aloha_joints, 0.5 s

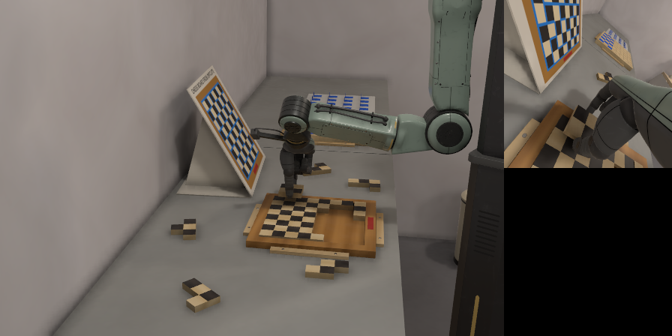R joints -33 -10 110 -38 -100 87, 415 70 56, 1 0 -100, 49 -87 1, 34, tips 20 20 149, 20 92 150, 8 54 76, -13 52 67. Torso joints 826. Base. Camera -503 1290 660, 62 -71 -34, -76 -65 0
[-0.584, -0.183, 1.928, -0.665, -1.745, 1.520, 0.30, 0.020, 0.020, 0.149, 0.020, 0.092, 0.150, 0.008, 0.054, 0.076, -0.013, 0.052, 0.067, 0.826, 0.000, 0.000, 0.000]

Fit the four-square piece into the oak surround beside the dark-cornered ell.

[-0.581, -0.180, 1.923, -0.664, -1.743, 1.519, 0.16, 0.022, 0.043, 0.145, 0.023, 0.068, 0.146, 0.008, 0.053, 0.076, -0.013, 0.052, 0.067, 0.826, -0.118, 0.000, 0.000]
